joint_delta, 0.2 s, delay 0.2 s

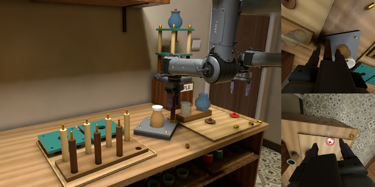R joints -21 -1 4 111 25 -91 42, 300 -300 943, 0 0 -100, -95 -31 0, 72. L joints -5 0 -6 96 -50 -91 -108, 367 151 931, 0 0 -100, -29 96 0, 50. Torso joints 664. Base. Camera -466 886 1292, 81 -52 -27, -54 -84 1

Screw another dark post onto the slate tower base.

L472513453532739503837500 B500500500
